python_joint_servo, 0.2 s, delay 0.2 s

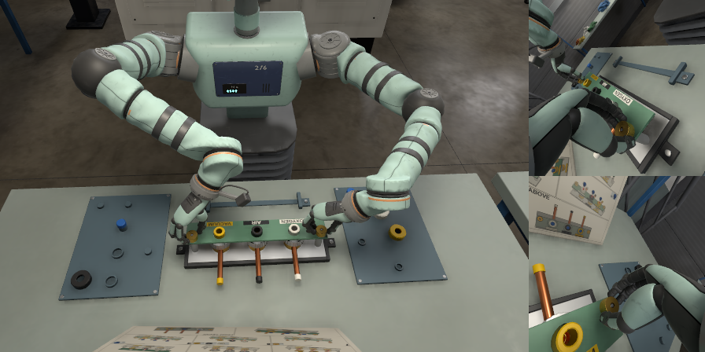R joints 121 44 -108 97 120 -108 168, 550 -142 80, 0 0 -100, 50 -87 0, 21, tips 13 23 104, 20 57 106, 4 56 105. L joints 89 56 -69 76 153 -90 -42, 553 146 79, 0 -1 -100, 23 97 -1, 21, tips 14 -22 105, 20 -55 106, 6 -56 105. Torso joints 197. Base. Camera 988 -31 771, -65 7 -75, 7 100 2
right.servo_j([2.120, 0.769, -1.884, 1.692, 2.100, -1.880, 2.931])
right.gripper.move(0.021)
right.move_thumb(0.013, 0.023, 0.104)
right.move_index(0.020, 0.057, 0.106)
right.move_middle(0.004, 0.056, 0.105)
left.servo_j([1.556, 0.986, -1.205, 1.334, 2.666, -1.574, -0.737])
left.gripper.move(0.021)
left.move_thumb(0.014, -0.022, 0.105)
left.move_index(0.020, -0.055, 0.106)
left.move_middle(0.006, -0.056, 0.105)
torso.move(0.197)
base.move(0.000, 0.000, 0.000)

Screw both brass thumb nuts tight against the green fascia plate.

right.servo_j([1.943, 1.012, -1.666, 1.938, 1.629, -1.613, 2.264])
right.gripper.move(0.030)
right.move_thumb(0.013, 0.019, 0.104)
right.move_index(0.020, 0.061, 0.106)
right.move_middle(0.004, 0.062, 0.105)
left.servo_j([1.610, 1.185, -1.339, 1.707, 2.152, -1.004, -0.058])
left.gripper.move(0.032)
left.move_thumb(0.013, -0.016, 0.105)
left.move_index(0.020, -0.062, 0.106)
left.move_middle(0.005, -0.062, 0.105)
torso.move(0.196)
